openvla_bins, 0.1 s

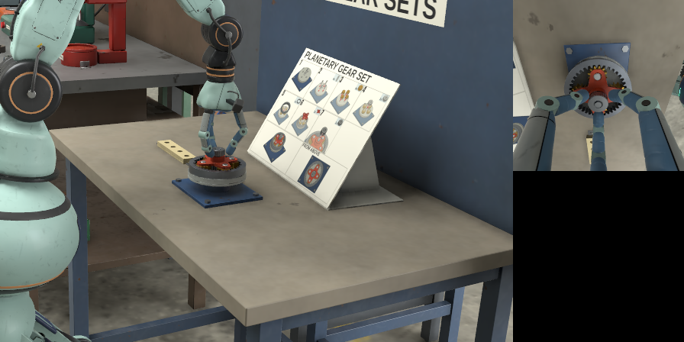R -83 -50 1778, -5 95 31, -100 -6 3, 34, tips 0 -25 147, 22 13 147, -21 12 147. Base. Camera 619, 5 -95 -32

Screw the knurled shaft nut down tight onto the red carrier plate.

128 128 128 128 128 128 61 128 128 128 128 128 128 128 128 128 128 128 128
